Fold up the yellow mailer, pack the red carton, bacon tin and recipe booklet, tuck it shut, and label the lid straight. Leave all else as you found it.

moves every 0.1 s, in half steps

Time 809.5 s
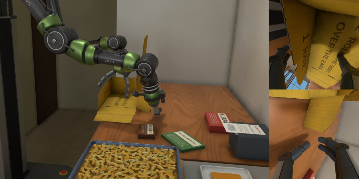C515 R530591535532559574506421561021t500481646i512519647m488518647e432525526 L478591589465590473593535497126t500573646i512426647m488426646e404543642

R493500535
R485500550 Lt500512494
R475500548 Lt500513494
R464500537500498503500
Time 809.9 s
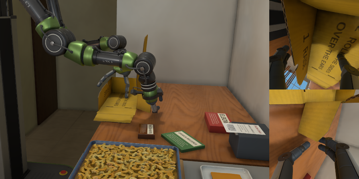C515 R527591541532560574506421561021t500481646i512519647m488518647e428528529 L478591589465590473593535497126t500573646i512426647m488426646e404543642

R454500525502494507500 Lt500513494
R452500509502490510500 Lt500511494
R455502495502488510500
R457506487500488511500
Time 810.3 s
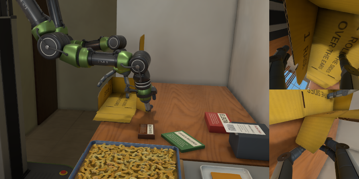C515 R520590543526561575506421562022t500479646i512519647m488518647e423531530 L478591589465590473593535497126t500578644i512426647m488426646e404543642

R463504475495490511500
R466504472485490513500 Lt500507496
R473500465473492513500t500502500
R468498464472492512500 Lt500505497
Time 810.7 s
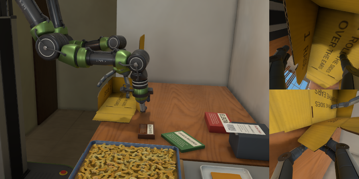C515 R514591538518568571507427568021t500481646i512519647m488518647e422532530 L478591589465590473593535496126t500579644i512426647m488426646e404543642

R454496461482494510500
R439494471492496506500t500499500 Lt500504498
R428496488499500501500 Lt500504498
R424498515500502497500
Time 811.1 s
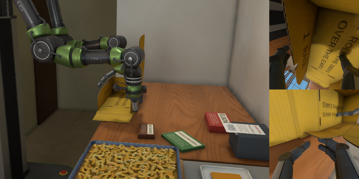C515 R505590532513574566508433574021t500481646i512519647m488518647e415536531 L478591589465590473593535496126t500578644i512426647m488426646e404543642

R430500538 Lt500503499
R443500556499504496500
R457500570499504496500 Lt500502500
R473500574497506494500 Lt500501500
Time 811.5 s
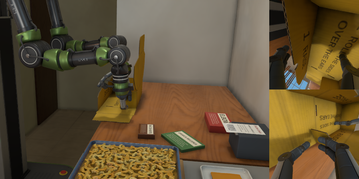C515 R494590540516574565508434574021t500480646i512518647m488518647e402541535 L478591589465590473594535496126t500578644i512426647m488426646e404543642

R487498571494506492500
R501498565489508489500 Lt500501499
R514498561486510489500m500501500
R522496555484510488500 Lt500500499
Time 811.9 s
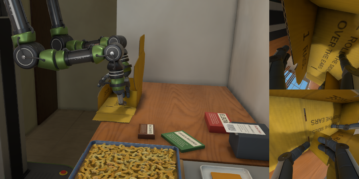C515 R493590552524577559508437578020t500480646i512518647m488517646e396543539 L478591589465590473594535496126t500577644i512426647m488426646e404543642

R529496548487510487500m500502500 Lt500499500
R530498538489508489500 Lt500499501
R530498526491508492500m500503501
R509500511496502499500 Lt500499501
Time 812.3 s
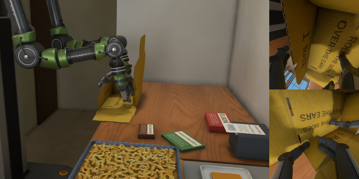C515 R498589559532579552509443582021t500480646i512518647m488517646e396543542 L478591589465590473594535496126t500577645i512426647m488426646e404543642

R475500498503496506500m500503501 Lt500499501
R439502474510490513500
R416504446513488515500 Lt500499501
R410504421512488517500 Lt500499501
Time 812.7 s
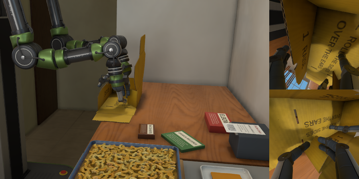C515 R491590555526579556509440580022t500480646i512518647m488520647e392544540 L478591589465590473594535496126t500576645i512426647m488426646e404543642

R412508404507488513500m500500499 Lt500498501
R420510392497494509500m500499500
R432514387486500500500m500499500
R433514394477506495500
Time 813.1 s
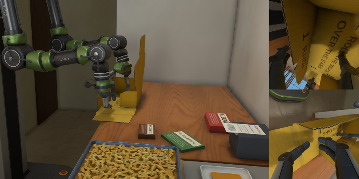C515 R476591537519580557508440580022t500480646i512518647m488519647e384545539 L478591589465590473594535496126t500576646i512426647m488426646e404543642

R426514412476508493500 Lt500497500
R414510442479506493500
R406506476483504495500
R410502504487502496500
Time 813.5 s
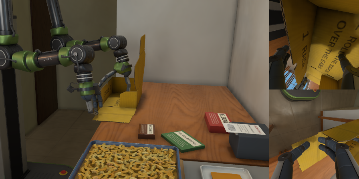C515 R463593525524585546509450586021t500480646i512518647m488519647e370545543 L478591589465590473594535496126t500576644i512426647m488426646e404543642

R425502525490502499500
R448504539 Lt500497502
R471504550 Lt500496502
R492504551497500500500
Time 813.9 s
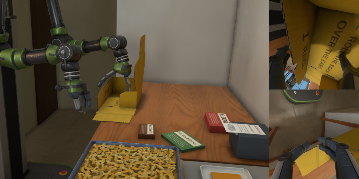C515 R452594530526587542510454588021t500480646i512518647m488519647e357543546 L478591589465590473594535496126t500576644i512426647m488426646e404543642

R508502544 Lt500495502
R522502529496500501500 Lt500495503
R536502512
R544500501
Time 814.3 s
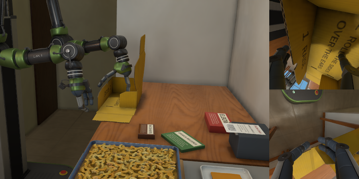C515 R454594536525588540510456589021t500480646i512518647m488519647e358543544 L478591589465590473594535496126t500576645i512426647m488426646e404543642

R549500495 Lt500495502
R554500496
R564500500504498501500 Lt500495502
R572498512510496504500
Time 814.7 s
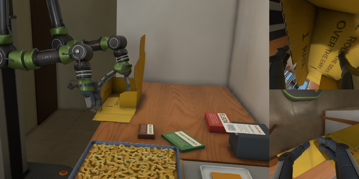C515 R462594536525588540510456589021t500480646i512518647m488519647e367545542 L478591589466590473594535496126t500576645i512426647m488426646e404543642

R577496524516494507500
R571492541521492512500m500499500
R560486558526490517500 Lt500494502
R545482566527488518500
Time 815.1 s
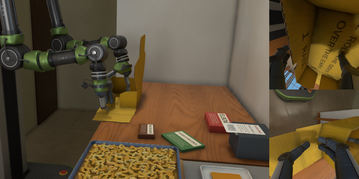C515 R476593542517584552509446584021t500480646i512518647m488517647e383545540 L479591589466590473594535496126t500575645i512426647m488426646e404543642

R528480566526488517500m500501500
R512482559517488514500m500502500
R500486558504490513500
R490492557496492510500
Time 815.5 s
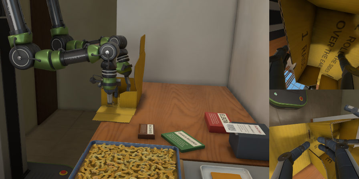C515 R479590553505579561509438578021t500480646i512517646m488518647e392544540 L479591589466590473594535496126t500575645i512426647m488426646e404543642

R482494553492494509500i500502500
R478496543490496507500
R476498533492496506500
R485498521496500501500i500502501
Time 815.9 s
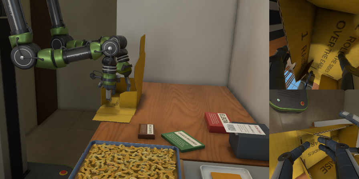C515 R476589561500582557509443582021t500480646i512518646m488519647e392544541 L479591589466590473594535496126t500575645i512426647m488426646e404543642

R499494510501502496500i500502501
R513486498506506491500
R521480493510506490500
R521468487514506491500
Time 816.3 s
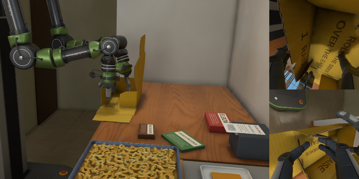C515 R476588562503581558509442581022t500480646i512519647m488519647e391544541 L479591589466590473594535496126t500575645i512426647m488426646e404543642

R517452483518504493500i500501500 Lt500495503
R511444474520502494500
R504446467523504494500
R494456452522512485500i500499500 Lt500495502
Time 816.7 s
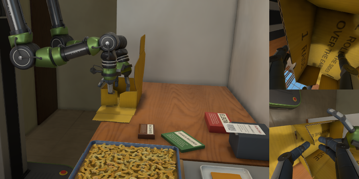C515 R479579558509573568508432573022t500480646i512520647m488519647e392544540 L479591589466590473594535496126t500575646i512426647m488426646e404543642

R483470437522524474500
R479482438517528471500
R485490461508520480500
hold
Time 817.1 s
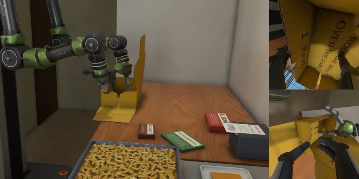C515 R477574548528563572507423564022t500480646i512519647m488519647e382545539 L478591589466590473594535496126t500576646i512426647m488426646e404543642

hold
Lt500494502
hold
R497506500510510493500t500492500i500508500m500508500
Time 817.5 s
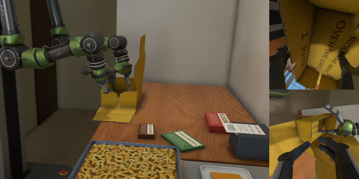C515 R477574548529563572507424564022t500480646i512519647m488519647e381545540 L479591589466590473594535496126t500575646i512426647m488426646e404543642

R493514502524526478500t500484500i500516500m500516500
R489522500538540470500t500485500i500515500m500515500
R487524499546548467500
R487524493552550469500
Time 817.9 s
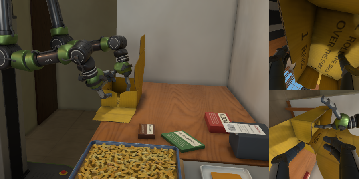C515 R477576548547548574506414551050t500466646i512533647m488533647e369545543 L479591589466590473594535496126t500575645i512426647m488426646e404543642

R489526489555546475500 Lt500495502
R481526488558540481500
R474528489558532486500
R460528495559524491500
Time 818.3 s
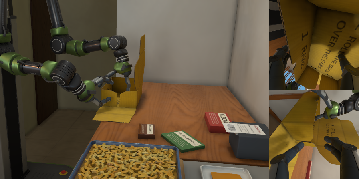C515 R474581546572511568502401514054t500464646i512535647m488535647e359543550 L479591589466590473594535496126t500575645i512426647m488426646e404543642

R445528502559518491500
R436528505564514492500
R434530505566514492500 Lt500494502
R441534498569514495500
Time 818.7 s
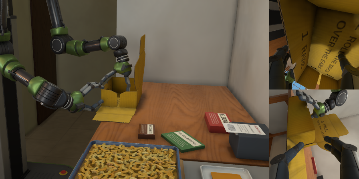C515 R464585546579484559497403477054t500464646i512535647m488535647e356542555 L478591589466590473594535496126t500576645i512426647m488426646e404543642

R452542489572516497500
R464548479575518500500
R473554474578518503500
R477558469578518506500
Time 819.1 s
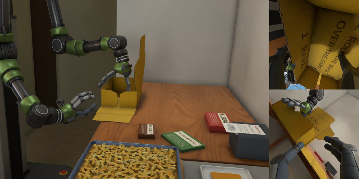C515 R457592542584461538492422437054t500464646i512535647m488535647e361543554 L479591589465590473594535496126t500575645i512426647m488426646e404543642

R480560469578516509500 Lt500494503
R481560471577516513500
R484554473575514517500
R500546477573514523500
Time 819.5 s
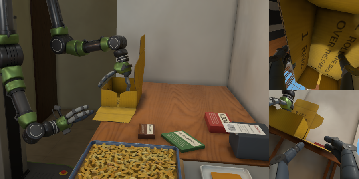C515 R454602536589456509488458410054t500464646i512535647m488535647e371545545 L479591589466590473594535496126t500575645i512426647m488426646e404543642

R527534481568512530500
R554524485559508534500
R569514486549506533500
R565506488533504526500
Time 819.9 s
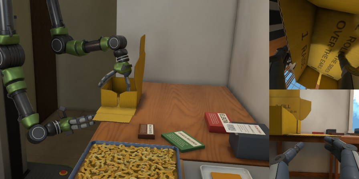C515 R461608532596473490487491401054t500464646i512535647m488535647e372545543 L478591589466590473594535496126t500575645i512426647m488426646e404543642

R545494491517502517500
R524484493500500508500
R508474497487500502500
R504466499476500496500
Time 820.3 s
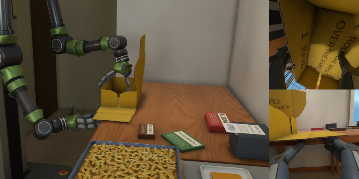C515 R467606531597481488487495401054t500464646i512535647m488535647e368545545 L479591589466590473594535496126t500575646i512426647m488426646e404543642

R501458501467498493500
R506450503455496489500
R507446507443494487500i500501499
R511442511433492486500 Lt500493502
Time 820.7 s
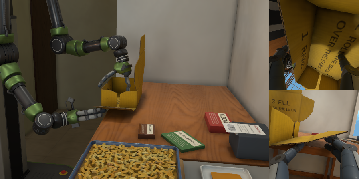C515 R468598532596474496488472405055t500464646i512535647m488535647e363544549 L479591589466590473594535496126t500575645i512426647m488426646e404543642

R514444517429488484500
R519444521426484484500
R523448525423480484500
R526452531423478487500
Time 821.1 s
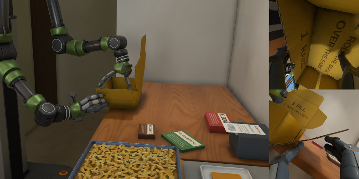C515 R470589535594467514490440421055t500464646i512536646m488535647e360543551 L479591589466590473594535496126t500575645i512426647m488426646e404543642

R530456535425476488500t500499500i500499501 Lt500494503
R530460541426474493500
R533462543426474496500
R535468545426472498500 Lt500493503
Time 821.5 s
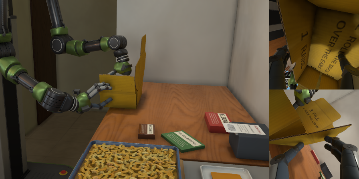C515 R475582541587474541495411455055t500464646i512536647m488535647e359543551 L479591589466590473594535496126t500575645i512426647m488426646e404543642

R535472545426472501500
R529480539427470504500
R523488534427470507500
R516496527427472512500
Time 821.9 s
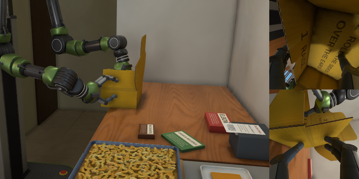C515 R481578550577502564500400503055t500463645i512535647m488535647e360544548 L479591589466590473594535496126t500575645i512426647m488426646e404543642

R513502527430472515500 Lt500493503
R513508527431474519500t500499500
R512512525432474521500
R510514524432478524500i500499500
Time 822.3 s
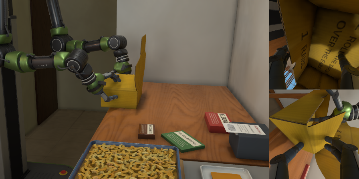C515 R482579554564537567506411544056t500463646i512536647m488535647e364544544 L479591589466590473594535497126t500575646i512426647m488426646e404543642

R509516522435480524500i500499499
R505520521437482525500
R503524520438482529500t500501500
R503526520438486529500
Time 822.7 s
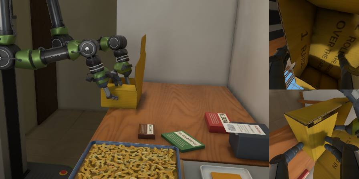C515 R483583557549569553509435575056t500463645i512537646m488535647e372545541 L479591589466590473594535496126t500575646i512426647m488426646e404543642

R505526518441488529500i500498500
R503526517442490528500
R500528514445492528500i500498501
R499524513455494523500
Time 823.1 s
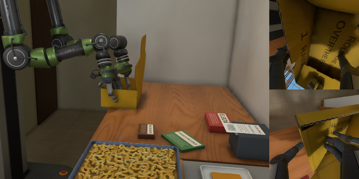C515 R483588559533590528512467593056t500463646i512537646m488535647e384545543 L479591589466590473594535496126t500575646i512426647m488426646e404543642

R499516507472496515500i500497501
hold
Lt500494502
hold
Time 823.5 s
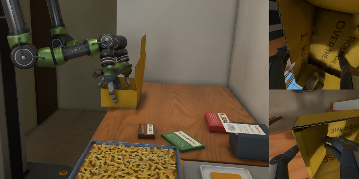C515 R483590560526595517512479597056t500463646i512536647m488535647e388544545 L479591589466590473594535496126t500575646i512426647m488426646e404543642

hold
R497510500496500501500i500499500m500495500
R497516500493500504500t500501500
R497520500490500504500t500500499m500495500
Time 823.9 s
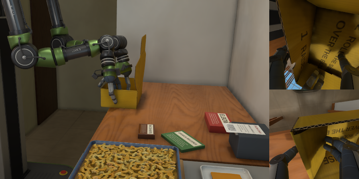C515 R483591560525596514513482598054t500463646i512536647m488532647e389544545 L479591589466590473594535496126t500575645i512426647m488426646e404543642

R499518499490500504500t500501500m500499500
R497518497490500504500t500506499i500495499m500496499
R497516494490500504500
R497514494492500503500t500506499i500495499m500496499
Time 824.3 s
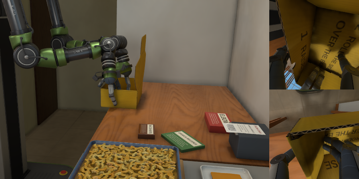C515 R483594559523597508513489598047t500467645i512533646m488529646e390544546 L479591589466590473594535496126t500575646i512426647m488426646e404543642

R497510494492500503500t500505500i500495500m500495500
R497506494t500505500i500495500m500494500 Lt500495502
R498504493496500501500t500506499i500494499m500493499
R498502493497500500500t500507499i500493499m500492499
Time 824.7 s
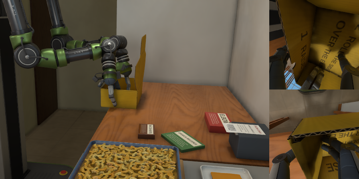C515 R482595558522598505513492599038t500472644i512528646m488525646e391544546 L479591589466590473594535496126t500575645i512426647m488426646e404543642

R498502493497500500500t500508499i500493499m500492499
Rt500508498i500493499m500491498
R500500497500500500500t500508498i500493499m500491498
R499498499503500500500t500509498i500493499m500491498
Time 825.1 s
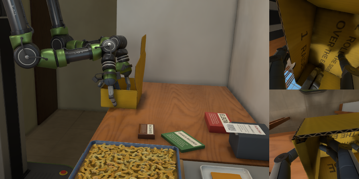C515 R482595557521598504513493599027t500477644i512521645m488520645e391544546 L479591589466590473594535496126t500575645i512426647m488426646e404543642

R499498499504500499500t500510498i500494499m500492498
R500498497510500498500t500511498i500494499m500491498
R499496496514500497500t500512497i500493498m500489497
R498494493520500497500t500513497i500491498m500488497
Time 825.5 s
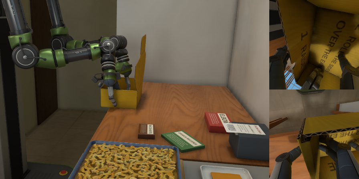C515 R482595557522597510513487598024t500479644i512520645m488519646e389544545 L479591589466590473594535496126t500575645i512426647m488426646e404543642

R498494493523500497500t500513496i500491498m500487496
R498494490527500495500t500514495i500490497m500486495
R498494490528500497500t500515494i500488496m500484494
R497492489525500497500t500515494m500483494
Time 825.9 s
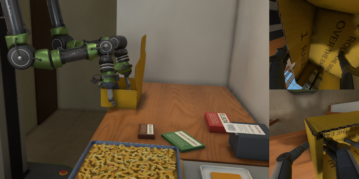C515 R482595556524594523512473596022t500481644i512520646m488519646e386544543 L479591589466590473594535496126t500575645i512426647m488426646e404543642

R498492490520500497500t500515494i500487495m500482493
R498494493513500498500
Rt500516494i500486495m500481492
R499494496t500516494m500481492
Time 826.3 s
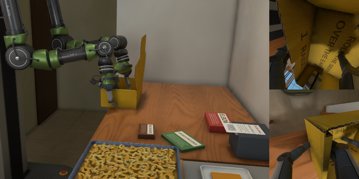C515 R482595555525591532512464593016t500483643i512516645m488516646e385545542 L479591589465590473594535496126t500575645i512426647m488426646e404543642

Rt500517494i500488496m500481492
Rt500517493i500488496m500481492
Rt500518492i500488495m500481491 Lt500496502
Rt500519492i500488496m500481492
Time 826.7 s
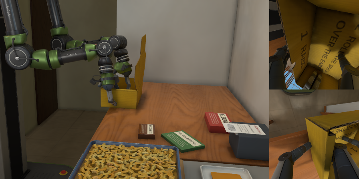C515 R482594554525592532512464593006t500487643i512509643m488510644e385545542 L479591589466590473594535496126t500575646i512426647m488426646e404543642

Rt500520491m500482492
Rt500520491i500491497m500483492
Rt500521490i500490496m500482491
R500496503499500499500m500481491
R501496504490500499500i500489496
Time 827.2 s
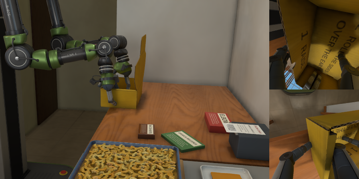C515 R482594554525592532512465593005t500487643i512509644m488509645e385545542 L479591589466590473594535497126t500575646i512426647m488426646e404543642

R502498507482500502500
R502500510475500503500
R502500510472500503500
R502502513470500505500
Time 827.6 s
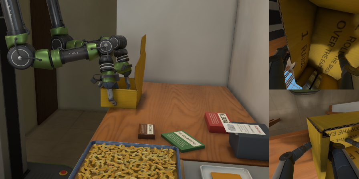C515 R482594555523595520512477597004t500487643i512508644m488508645e387544543 L478591589466590473594535497126t500575646i512426647m488426646e404543642

R500504511477500503500
R500500506497500500500
R500498500520500497500t500522489i500492497m500484492 Lt500495502
R500496497532500495500
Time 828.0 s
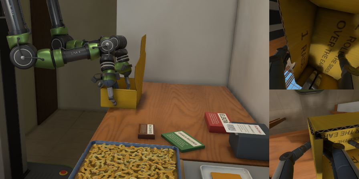C515 R482595555523596515513482598004t500486643i512507644m488507645e388544544 L478591589466590473594535497126t500575646i512426647m488426646e404543642

R500494497532500495500
R499494499525500497500
R500494500518500498500
Rm500482490
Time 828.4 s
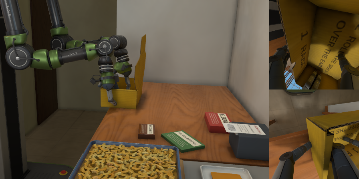C515 R482594554524592530512466593004t500487643i512508645m488509646e385545542 L479591589466590473594535497126t500575646i512426647m488426646e404543642

hold
hold
R500498503492500500500
R501504504482500502500
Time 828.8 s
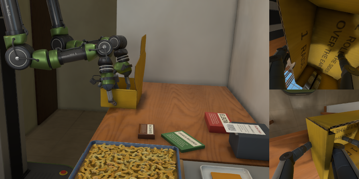C515 R482594554524592531512466593004t500487643i512508645m488509646e385545542 L479591589466590473594535497126t500575646i512426647m488426646e404543642

R502508507473500502500
R502512507472500503500
R502514507472500503500 Lt500496502
R502518507473500505500
